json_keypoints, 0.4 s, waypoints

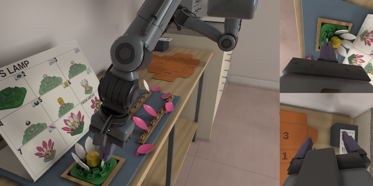R 494 -309 133, 60 -11 -79, 27 -90 33, 94. L 153 738 81, 24 2 -97, 97 7 24, 2. Base. Camera -158 1121 512, 43 -78 -46, -88 -48 0
{"right": {"points": [421.3, -295.8, 227.6, 478.3, -257.7, 113.8, 509.1, -360.7, 151.9]}, "left": {"points": [123.8, 735.4, 197.5, 163.7, 738.6, 83.8, 142.2, 737.0, 78.4]}, "base": [0.0, 0.0, 0.000]}

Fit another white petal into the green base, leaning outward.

{"right": {"points": [420.9, -295.1, 228.2, 478.0, -257.0, 114.4, 508.7, -360.0, 152.5]}, "left": {"points": [123.5, 735.9, 195.4, 173.8, 739.1, 84.4, 132.0, 736.5, 73.8]}, "base": [-0.1, 0.0, 0.000]}
